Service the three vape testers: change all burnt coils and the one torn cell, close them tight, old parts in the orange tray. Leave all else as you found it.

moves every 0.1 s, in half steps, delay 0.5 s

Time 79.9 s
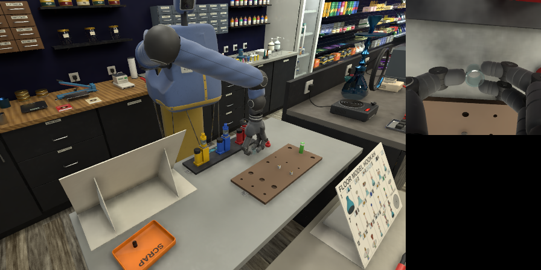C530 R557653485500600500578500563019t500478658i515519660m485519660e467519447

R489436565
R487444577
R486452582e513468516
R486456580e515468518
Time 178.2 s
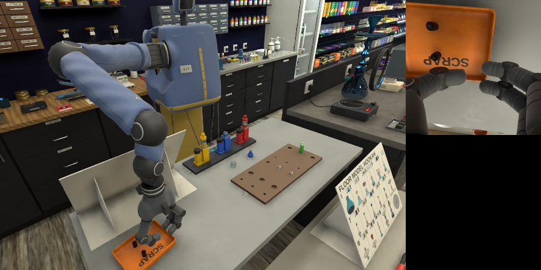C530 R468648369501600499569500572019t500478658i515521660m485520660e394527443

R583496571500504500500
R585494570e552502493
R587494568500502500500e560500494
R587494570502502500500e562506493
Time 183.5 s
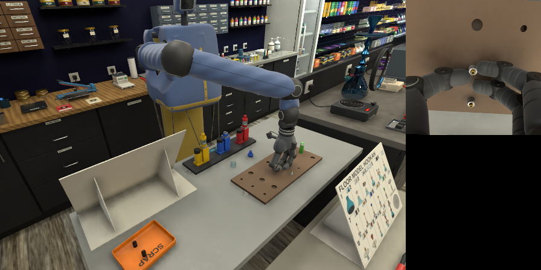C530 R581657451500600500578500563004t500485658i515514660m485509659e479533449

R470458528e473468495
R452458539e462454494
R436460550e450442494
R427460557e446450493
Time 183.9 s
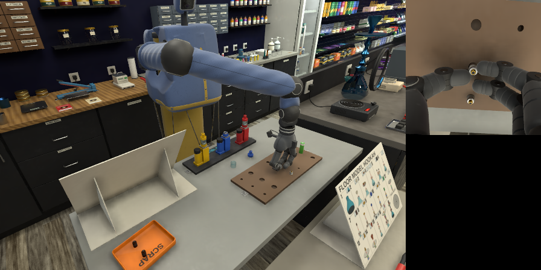C530 R581653451500600500578500563004t500485658i515514660m485509659e478530449

R422462562e441468490
R422462562e437476489
R421462560e437478491
R421462560e440478492
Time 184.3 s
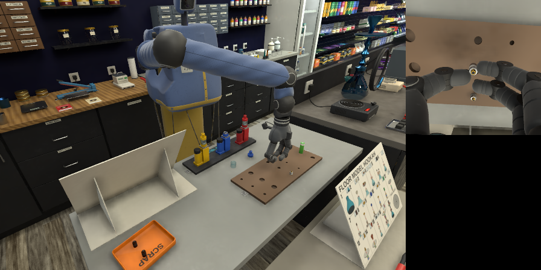C530 R571644459500600500578500563004t500485658i515514660m485509659e469520448

R422462562e440478494
R424462562e448456505
R424464562t500501500i500497499m500499500e454438514
R427464559e453450512
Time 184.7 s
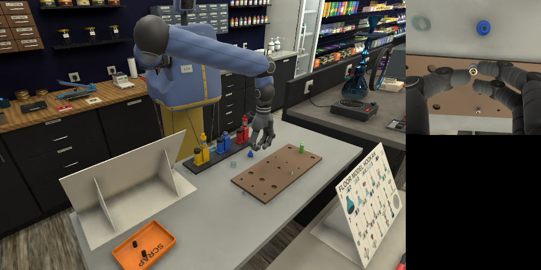C530 R554636471501600499578500563004t500485658i515514660m485509659e455512446

R436472554e454476504
R448486542e465494500
R468502526
R486514515
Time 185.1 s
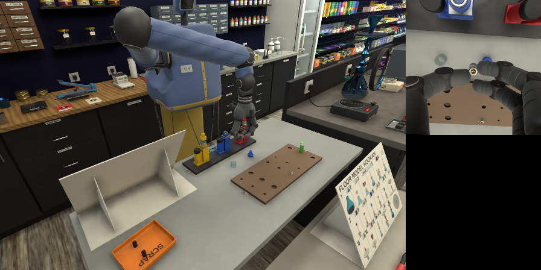C530 R537628484501600499578500563004t500485658i515514660m485509659e444502447

R495512509
hold
hold
R500502502
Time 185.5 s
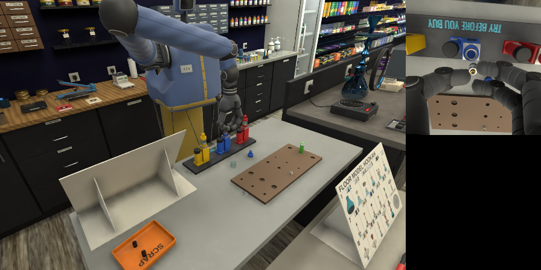C530 R526625492500600499578500563004t500485659i515513660m485509659e436498448

R502506500500502500500
R502508500
R502508502
R501506504498500500500
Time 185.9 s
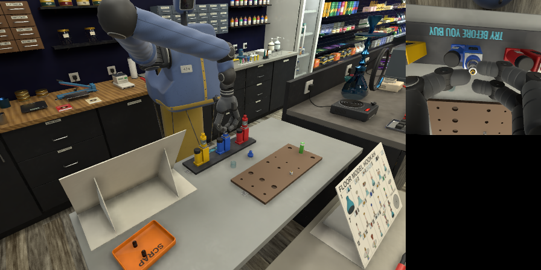C530 R525627493500600500578500563004t500485659i515513660m485509659e437500447

R501504504
R500502502
hold
hold
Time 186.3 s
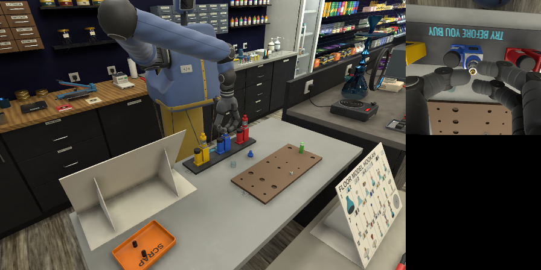C530 R525629493500600500578500562004t500485659i515513660m485509659e437501447

hold
Ri500499500
Rt500499500i500499500
Rt500498500i500502500m500502500
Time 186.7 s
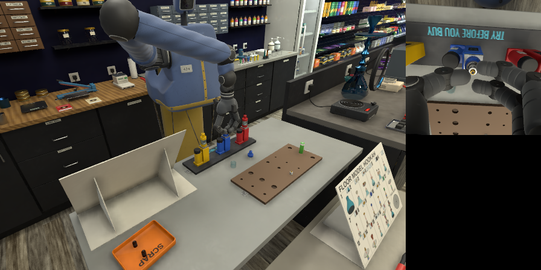C530 R525630493500600500578500562004t500485659i515513660m485509659e438502447

Rt500497500i500503500m500503500
Rt500496500i500505500m500505500
Rt500494500i500507500m500510500
Rt500496500i500505500
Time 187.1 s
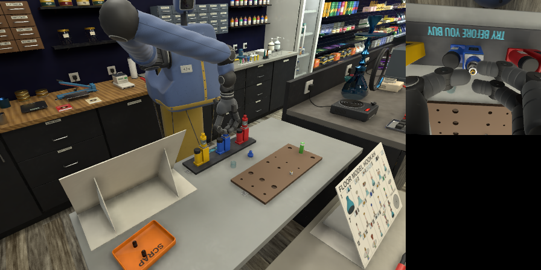C530 R525630493500600500578500562004t500485659i515513660m485509659e438502447

Rm500507501
hold
hold
hold
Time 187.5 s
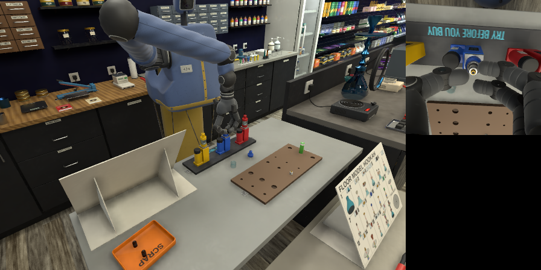C530 R525630493500600500578500562013t500480659i515518660m485513659e438502447

hold
R501486504
R502472502t500497500i500503500m500503500
R502464500t500492500i500508499m500508500
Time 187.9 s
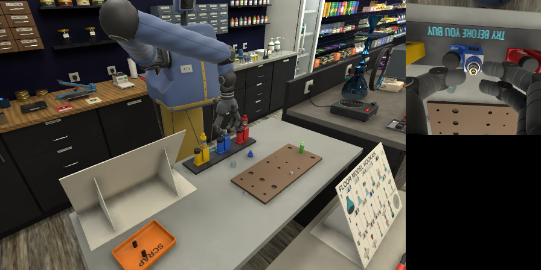C530 R525630493500600500578500562020t500478659i515521661m485520660e438502447

R503466493m500508500
R506482477i500505500e482492501
R509502458e483504497
R510520439e482520491
R513530425e483530487
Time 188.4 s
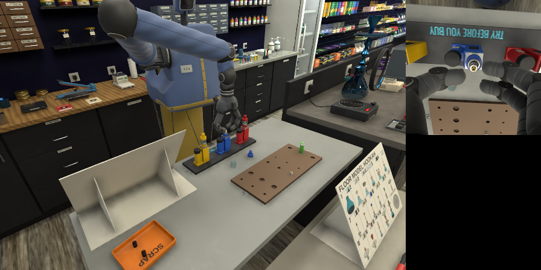C530 R525626493500600500578500562025t500475659i515523660m485523660e436499448

R514534416e488528488
R514534418
R511542433
R506550454
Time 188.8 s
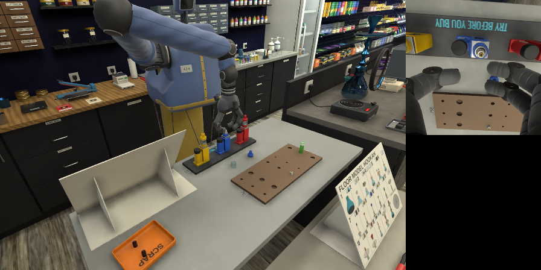C530 R526626484500600500578500562036t500470659i515528660m485528660e433499447

R504562477
R503568493e514546487
R500562502e512540490
R501544504e505534491
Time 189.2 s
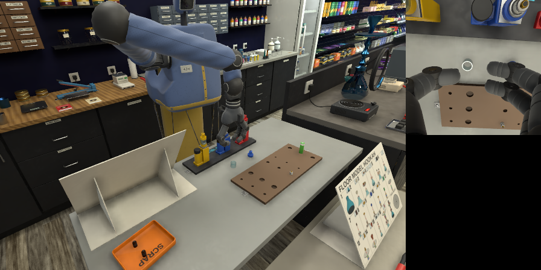C530 R529634466499600501578500562036t500470659i515528660m485529660e432506445

R501524504e499522494
hold
hold
hold
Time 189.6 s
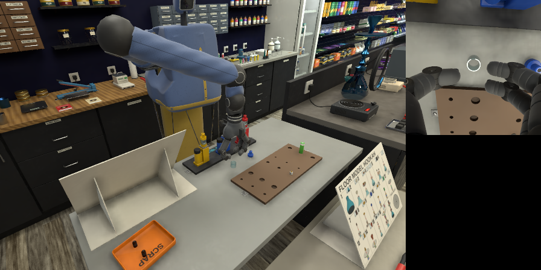C530 R530648462499600500578501562036t500470659i515528660m485529660e435514442

R500516502t500505500i500496500m500496500
R500534502500498500500t500503499i500498499m500498499
R501534504t500504500i500497500m500497500
R500520502t500501500i500499500m500499500
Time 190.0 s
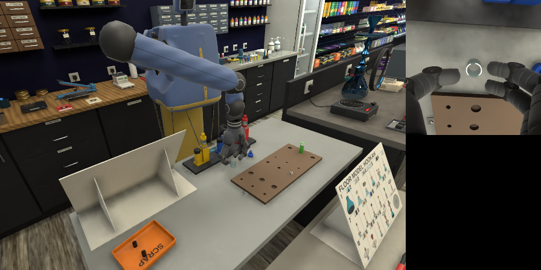C530 R530651463500600500578500562036t500470659i515528660m485529660e435517442

R500508502t500501500i500499500m500499500
Rt500499500
Rt500500499i500498499m500498499
Rt500499500i500499500m500499500
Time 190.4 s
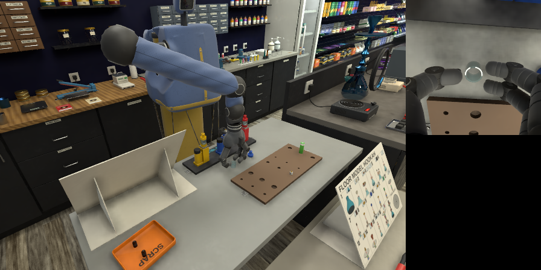C530 R530657463500600500578500563030t500473658i515526660m485526660e436521441

Rt500501500i500499500m500499500
Rt500504501i500496501m500496501
hold
Rt500504500i500495500m500495500
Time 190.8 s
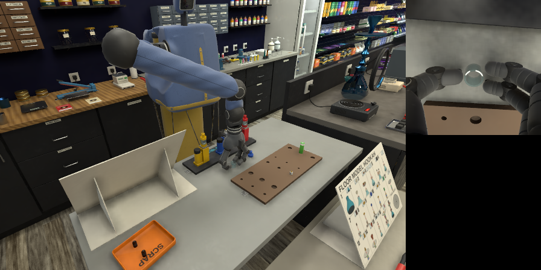C530 R530658463500600500578500563028t500474658i515524660m485525660e436522441

Rt500504500i500495500m500495500
Ri500495500m500495500
Rt500498500i500500499m500495500
Rt500500499i500498499m500499499
Rt500501498
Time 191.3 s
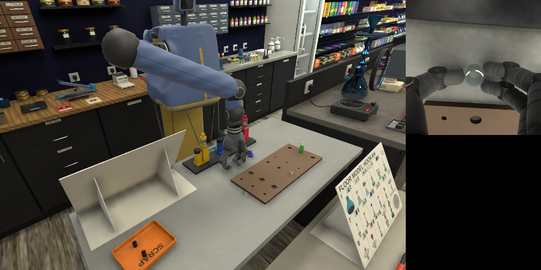C530 R530658463500600500578500563020t500477659i515520660m485520660e436522441

Rt500503498i500497499m500500499
Rt500503499
hold
hold
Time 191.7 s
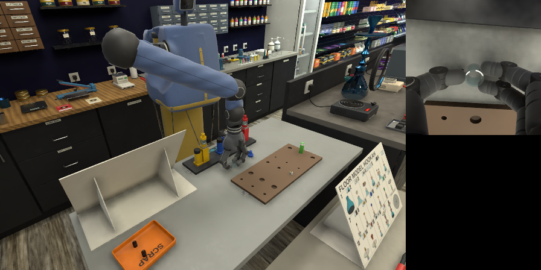C530 R530658463500600500578500563019t500476659i515519660m485517661e436522441

R501484504
R501470504
R500456502e487470504
R501446504e487464506
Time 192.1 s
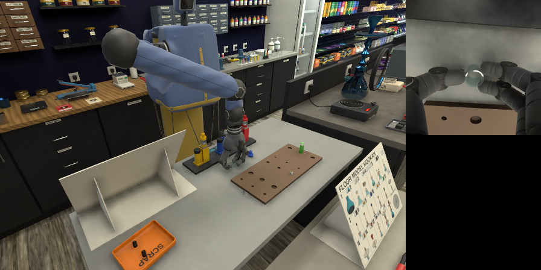C530 R530658463500600500578500563018t500478658i515519660m485518660e436522441

R500430512e485460509
R498422521e482454511
R494420536e484454513
R493428550e488458512
R491438566e492462512
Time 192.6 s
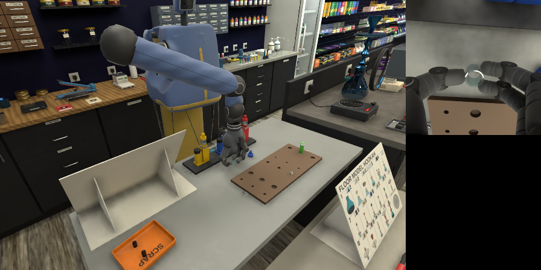C530 R529651463500600500578500563018t500478658i515519660m485518660e435516442

R487446575e496466511
R486450582e500470510
R486456582e502472510
R488466571e506478509
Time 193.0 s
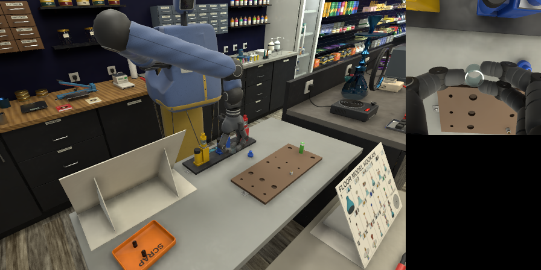C530 R528636468500600499578500563018t500478658i515519660m485518660e431505445

R492480556e503486504
R494498538
R498512521
R500510510
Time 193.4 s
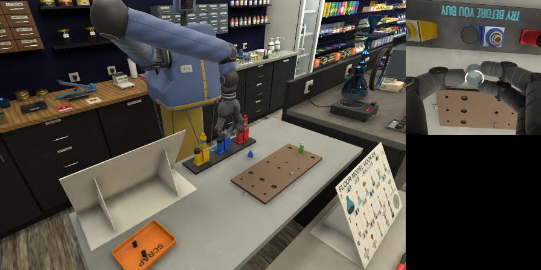C530 R525624484500600499578500563018t500478658i515519660m485518660e432497448

R501502504502500500500
hold
R501498504
hold
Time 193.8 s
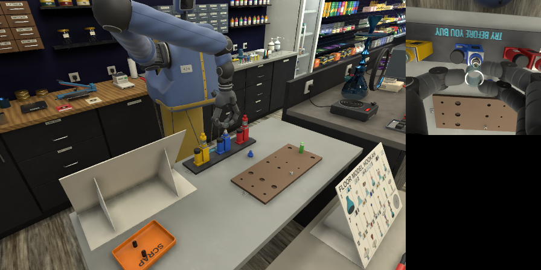C530 R523622494500600499578500563018t500478658i515519660m485518660e434496449

hold
hold
R500500502
hold
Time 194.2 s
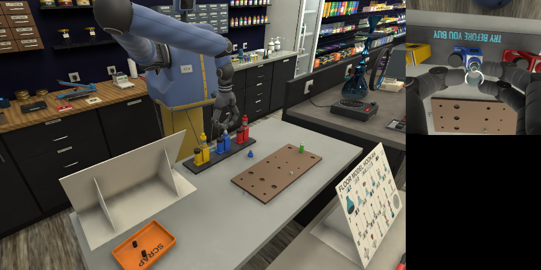C530 R523623495500600500578500563018t500478658i515519660m485518660e434497448

hold
hold
R503514504
R503528504498502500500
R502528502
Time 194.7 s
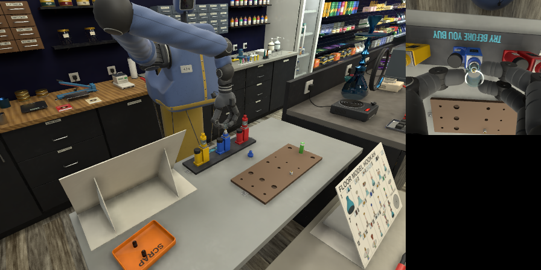C530 R523623495500600500578500563018t500478658i515519660m485518660e434497448

R502516502
R501512504
R501510504t500501500i500498499
Ri500499500
Rt500499500i500501500m500501500
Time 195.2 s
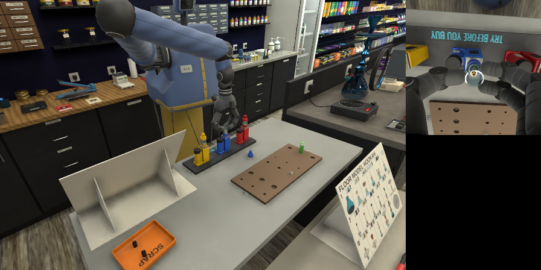C530 R523628494500600500578500562018t500478658i515519660m485518660e436500447

Rt500498500i500502500m500503500
Rt500496500i500504500m500504500
Rt500495500i500505500m500505500
Rt500494500i500508500m500508500
